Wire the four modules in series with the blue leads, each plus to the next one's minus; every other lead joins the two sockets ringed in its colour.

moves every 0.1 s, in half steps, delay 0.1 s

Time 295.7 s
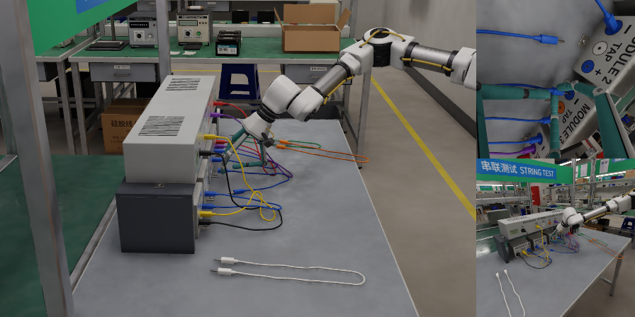C523 R489661602444583503417444505012t500484668i510502697m490503697e607579645

R484496498
R488496497
hold
hold
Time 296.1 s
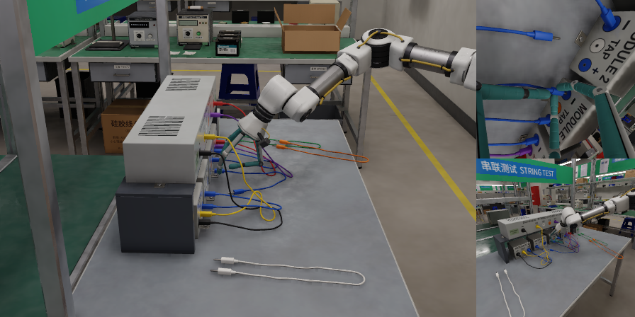C523 R487661602444583503417444505011t500484668i510501697m490502697e606579644

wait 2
Ri474490488m526490488
hold
Ri474492488
Ri475497489m525497489
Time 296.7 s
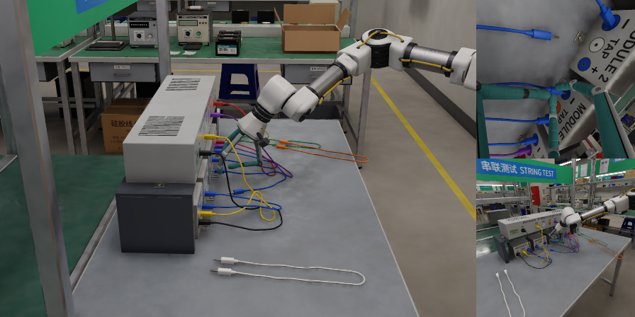C523 R486661602444583503417444505011t500484668i510497696m491497696e606579644

Ri475498490
hold
hold
hold
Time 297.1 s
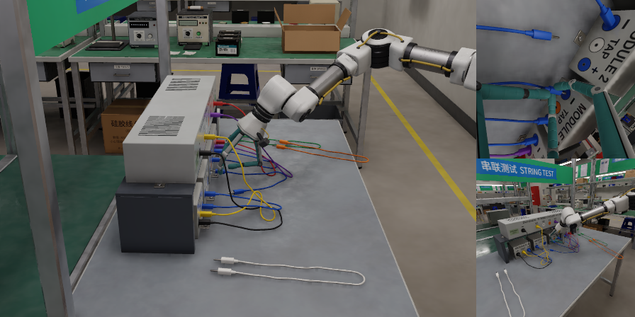C523 R486661602444583503417444505011t500484668i510497696m491497696e606579644

hold
R496494500
R490492501
R480492502
R474492501
R466492500
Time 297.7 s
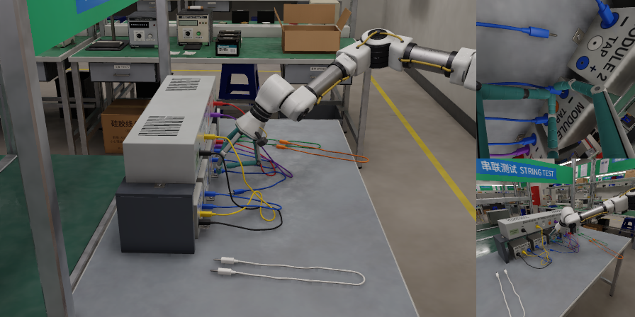C523 R484661603444583503417444505012t500484668i510496695m491496695e605579642

R466492498
R472492499
hold
hold
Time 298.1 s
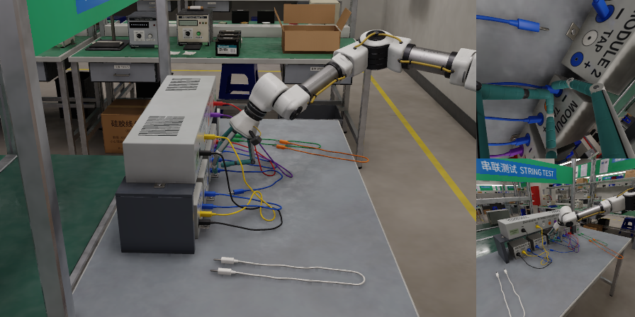C523 R481660603444583503417444505015t500484668i510491694m491491693e602580639

hold
hold
R510498499e502498504
R524502499e510496515
R524502499
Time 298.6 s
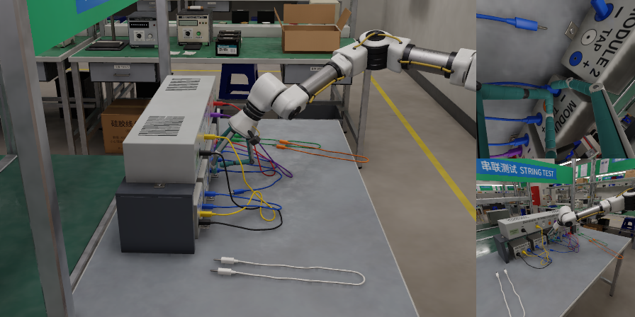C523 R481660603444583503417444505015t500484668i510491694m491492694e603579640

R520502498
hold
hold
hold
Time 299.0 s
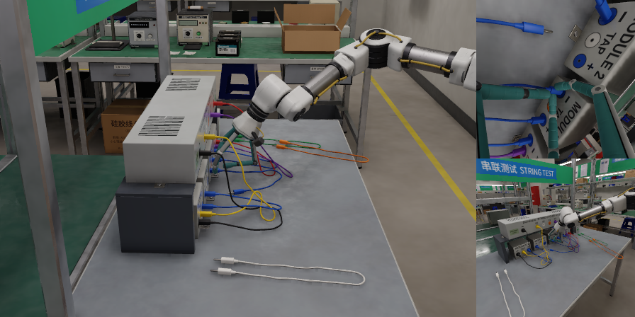C523 R483661603444583503418444505011t500484668i510498696m491499696e604579642

hold
Ri507505500m492505500
Ri512507498m488507498
R504496498i511506496m489506496
Ri512507500m488507500
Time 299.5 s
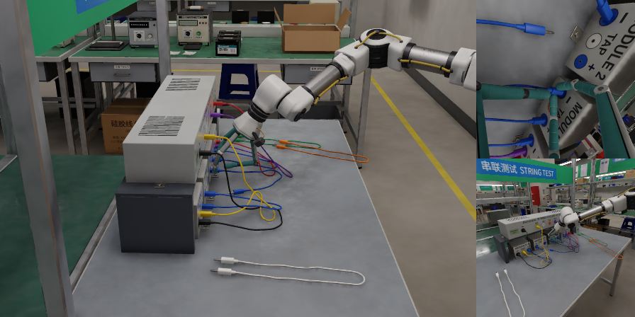C523 R483661603444583503417444505021t500484668i517503695m484504694e604579642

Ri502505504m498504504
Ri497503505m503502505
Ri494501504m506501504
Ri495500502
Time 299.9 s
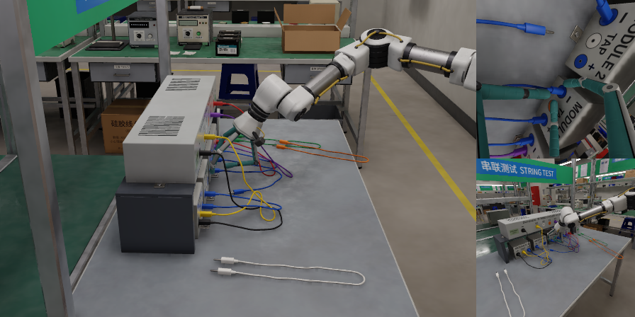C523 R483661603444583503417444505028t500484668i521509698m480509698e604579642

hold
hold
R515480496
R527462493500498500500
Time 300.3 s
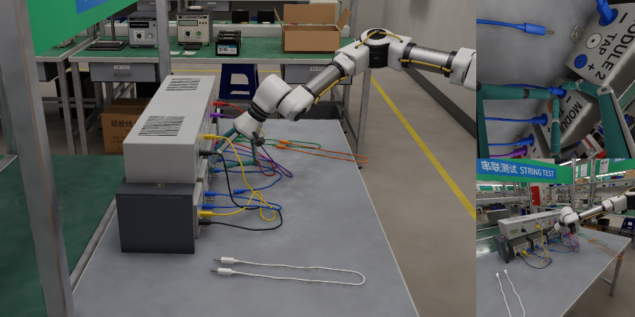C523 R483661603444583503417444505025t500484668i517509699m482510699e604579642

R548444483500490500500i500501500
R563438473500480500500
R568444467500468500500
R566454463500460500500e546478543
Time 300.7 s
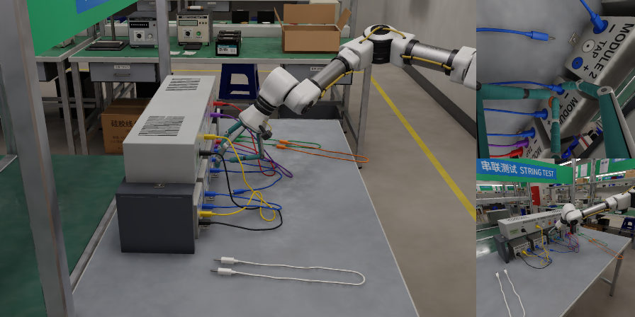C523 R490653600444583500417444500025t500484668i517510699m482510699e610575648

R560464462500456500500
R557472462500454502500
R555476460500452502500
R557480456500454500500
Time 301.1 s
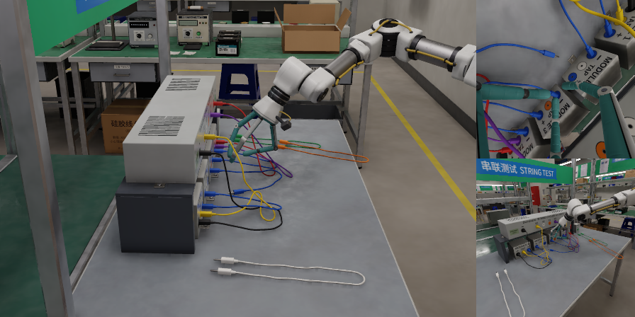C523 R500648593445582485421443479025t500484668i517510699m482510699e616572654

R555480456500462500500
R549482457500472500500
R536486470500482500500
R520492482
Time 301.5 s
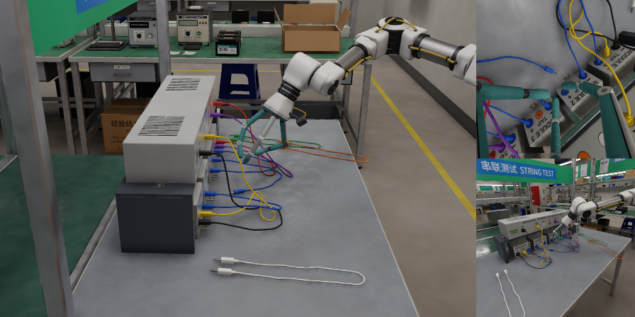C523 R508645586448582476426443465025t500484668i517510699m482510699e620572657

hold
hold
hold
R492516495500504500500e491504493
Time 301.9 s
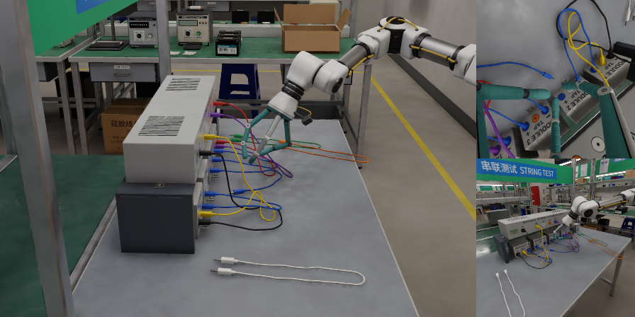C523 R509645585449582475426443464025t500484668i517510699m482510699e620572657

R483538492500508500500e479514486
R473572489500516500500e464532476
R467596486500520500500e455548469
R471602487500518502500e459554471
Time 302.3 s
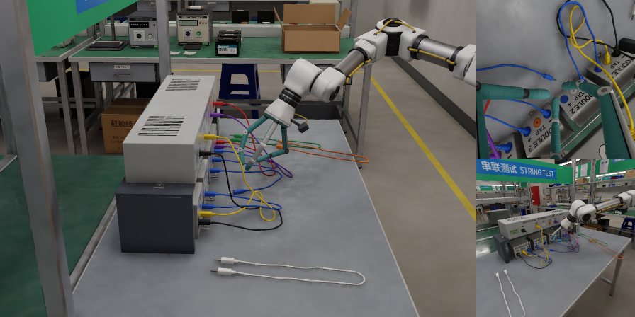C523 R505654585448582478424443469025t500484668i517510699m482510699e616575654

R481594490500512502500e470550479
R491574495e483538488
R498552496
R500530498
